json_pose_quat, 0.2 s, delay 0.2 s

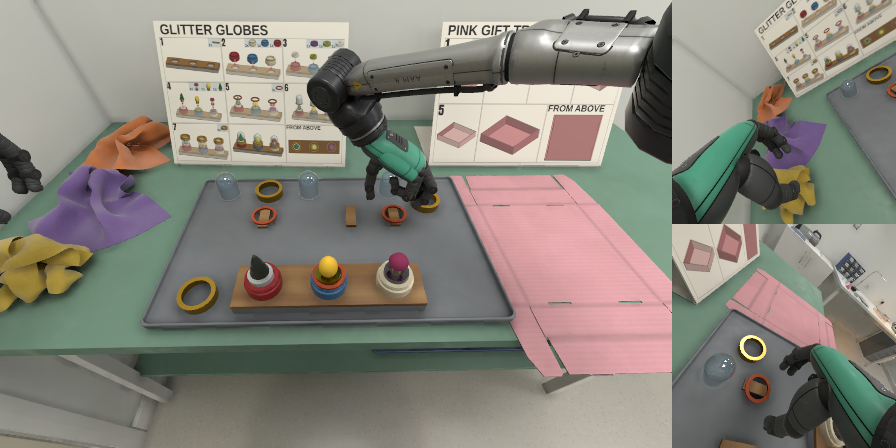R 559 -105 77, -1 0 -100, -17 -99 0, 67, tips 15 6 124, 24 88 126, 6 87 125, -9 40 66, -21 39 59. L 440 400 182, 0 1 -100, -99 -17 0, 39, tips 15 -19 124, 24 -74 125, 6 -74 126, -10 -41 65, -21 -39 59. Base. Head 0 35. Camera 181 0 416, 68 0 -74, 0 -100 0
{"right": {"position": [0.559, -0.105, 0.077], "rotation": [0.001, -0.996, 0.084, 0.003], "gripper": 0.067, "thumb": [0.015, 0.006, 0.124], "index": [0.024, 0.088, 0.126], "middle": [0.006, 0.087, 0.125], "ring": [-0.009, 0.040, 0.066], "little": [-0.021, 0.039, 0.059]}, "left": {"position": [0.440, 0.400, 0.182], "rotation": [0.002, -0.766, 0.643, 0.001], "gripper": 0.039, "thumb": [0.015, -0.019, 0.124], "index": [0.024, -0.074, 0.125], "middle": [0.006, -0.074, 0.126], "ring": [-0.010, -0.041, 0.065], "little": [-0.021, -0.039, 0.059]}, "base": [0.000, 0.000, 0.000], "head": [-0.002, 0.612]}

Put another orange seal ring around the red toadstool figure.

{"right": {"position": [0.576, -0.118, 0.045], "rotation": [0.000, -0.993, 0.121, -0.001], "index": [0.023, 0.088, 0.126], "middle": [0.006, 0.088, 0.125], "ring": [-0.010, 0.040, 0.065]}, "left": {"index": [0.024, -0.073, 0.125], "ring": [-0.010, -0.041, 0.066]}, "head": [-0.004, 0.614]}
